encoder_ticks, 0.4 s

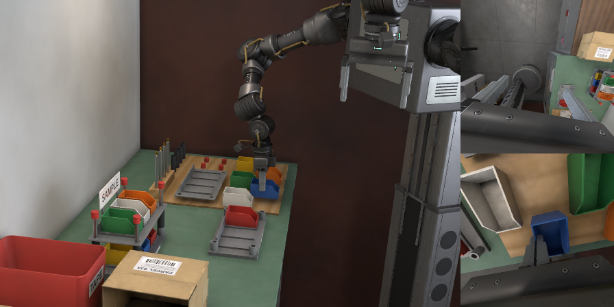R joints 51 55 -103 110 -53 -31 -13, 296 -343 57, -6 3 -100, -51 -86 0, 2. L joints 152 49 -134 125 -76 34 -155, 401 370 546, 0 0 -100, 76 -65 0, 110. Torso joints 919. Base. Camera 1140 1410 840, -36 -87 -33, -93 37 4
2628,2668,874,3301,1449,1692,1898,2,3775,2606,529,3468,1183,2441,281,110,919,0,0,2048

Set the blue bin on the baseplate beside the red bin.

2723,2647,899,3435,1279,1706,2101,0,3773,2606,527,3464,1183,2440,277,110,919,0,0,2048
